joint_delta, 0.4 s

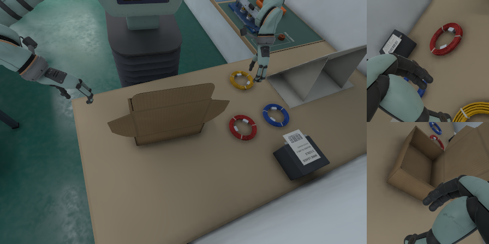R joints 31 65 -9 117 122 -95 0, 425 -253 156, 0 0 -100, 34 94 0, 48, tips 13 9 104, 18 70 105, 4 70 105. L joints -24 89 15 130 70 -51 55, 379 386 98, 1 -1 -100, -99 10 -1, 48, tips 12 -9 105, 18 -70 105, 4 -69 105. Torso joints 229. Base. Camera 819 -87 628, -46 22 -86, 26 96 10

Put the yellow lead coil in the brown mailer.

R502499498499499500501499t500500500i500500500m500500500 L501500498498500501498501t500499500m500500500 B500500500
